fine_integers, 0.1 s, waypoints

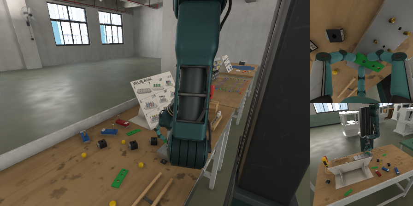R 206 -158 52, 0 1 -100, -100 6 0, 33, tips 0 -24 135, 22 13 137, -22 13 137. Base. Camera -35 396 493, 46 -81 -38, -87 -49 1
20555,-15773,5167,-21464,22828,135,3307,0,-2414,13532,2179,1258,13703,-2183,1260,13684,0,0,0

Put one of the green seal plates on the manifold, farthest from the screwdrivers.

20532,-15695,5061,-21531,22869,79,1932,0,-2267,13421,1278,858,13103,-1388,863,13200,-14,0,-9
